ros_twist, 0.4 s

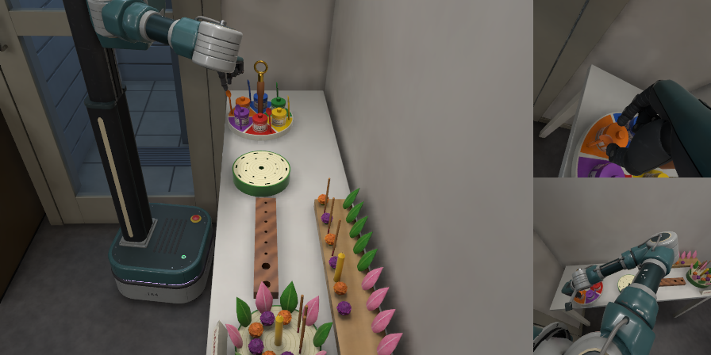R 304 75 145, 5 2 -100, 14 99 2, 14, tips 15 26 124, 15 67 125, 7 44 74, -10 40 66, -21 39 60. Base. Camera 560 -1229 841, -7 76 -64, 99 10 2

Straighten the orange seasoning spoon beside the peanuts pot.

twist: {linear: {x: 0.001, y: 0.002, z: -0.029}, angular: {x: 0.00, y: 0.00, z: 0.00}}
gripper: {position: 0.008}
thumb: {thumb_x: 0.001, thumb_y: 0.011, thumb_z: 0.000}
index: {index_x: 0.001, index_y: -0.011, index_z: 0.000}
middle: {middle_x: 0.000, middle_y: 0.000, middle_z: 0.000}
ring: {ring_x: 0.000, ring_y: 0.000, ring_z: 0.000}
little: {little_x: 0.000, little_y: 0.000, little_z: 0.000}
cmd_vel: {linear: {x: 0.000, y: 0.000}, angular: {z: 0.000}}
